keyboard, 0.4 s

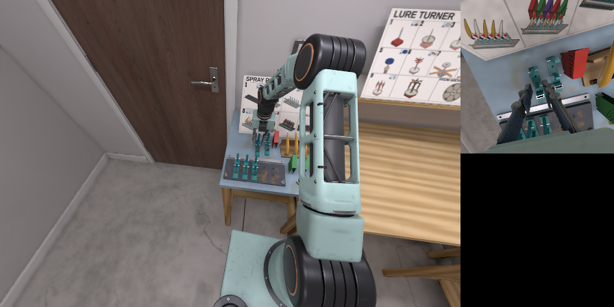R 147 688 572, 1 100 0, 99 -1 -14, 28. Base. Camera 741, 0 81 59, 100 0 0

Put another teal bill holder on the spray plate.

> x28
